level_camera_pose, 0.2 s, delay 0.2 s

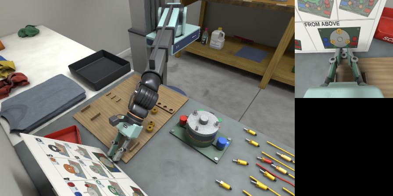R -151 548 310, -52 62 -59, -75 0 67, 19. Camera 581, -4 68 74, 100 6 0
R462637328448562441425500567019

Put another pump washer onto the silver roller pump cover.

R462623328448562442426500567019
